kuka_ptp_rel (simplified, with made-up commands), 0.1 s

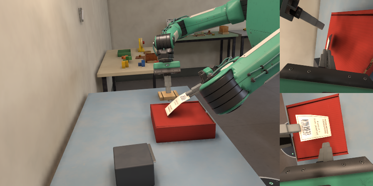R joints 71 39 -87 112 80 -69 -18, 505 -66 143, 0 34 -94, 100 0 -1, 0. L joints 61 14 -110 127 -8 -116 16, 430 1 143, 89 2 -45, -45 0 -89, 0. Torso joints 682. Base. Camera 645 960 492, -2 -95 -32, -100 4 -6

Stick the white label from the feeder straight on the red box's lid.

R: PTP_REL {A1 -0.28, A2 -1.64, A3 -0.21, A4 -0.80, A5 -0.77, A6 0.05, A7 0.92}
R: GRIP(1.7)
L: PTP_REL {A1 -0.45, A2 0.11, A3 -0.52, A4 -0.70, A5 -0.57, A6 0.63, A7 0.38}
L: GRIP(0.0)
